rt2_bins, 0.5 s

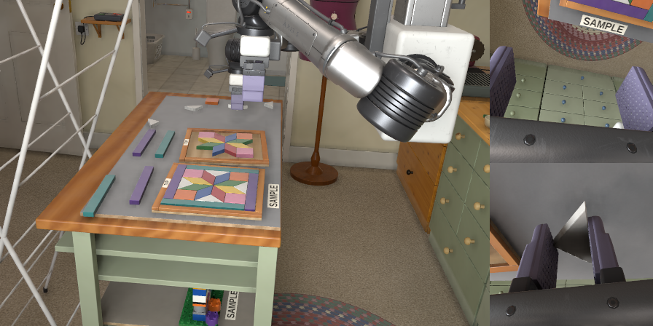R 459 -233 928, 0 9 -100, -4 -99 -9, 30. L 419 368 1156, 0 0 -100, 0 -100 0, 94. Base. Camera 431 1311 1419, 0 -91 -41, -100 -2 5

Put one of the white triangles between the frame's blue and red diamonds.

0 133 158 128 134 128 130 198 128 128 128 128 128 128 0 128 128 128
